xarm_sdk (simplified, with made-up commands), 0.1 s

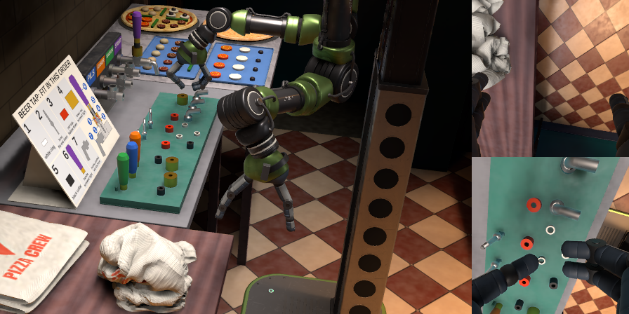R 468 -194 123, 7 1 -100, -94 -34 -7, 22, tips 0 -20 130, 12 19 130, -12 19 130. L 184 516 177, 10 17 -98, -100 -1 -10, 126, tips 0 75 145, 12 -74 147, -12 -74 147. Base. Camera 107 1697 994, 9 -86 -50, -99 -14 6
right.set_servo_cartesian([468.0, -194.0, 122.7, -176.0, -0.9, -70.0])
right.set_gripper_position(146)
right.move_thumb(0.0, -20.0, 129.5)
right.move_index(11.5, 18.8, 130.5)
right.move_middle(-11.5, 18.8, 130.5)
left.set_servo_cartesian([183.5, 516.0, 176.7, -174.3, 9.6, -88.6])
left.set_gripper_position(850)
left.move_thumb(0.0, 75.2, 145.4)
left.move_index(11.5, -74.1, 146.5)
left.move_middle(-11.5, -74.1, 146.5)
base.move(0.0, 0.0, 0.0)

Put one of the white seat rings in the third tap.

right.set_servo_cartesian([472.2, -179.0, 105.1, -177.8, 0.1, -74.5])
right.set_gripper_position(147)
right.move_thumb(0.0, -19.8, 129.4)
right.move_index(11.5, 19.4, 131.0)
right.move_middle(-11.5, 19.4, 131.0)
left.set_servo_cartesian([183.6, 516.1, 176.6, -174.3, 9.7, -88.6])
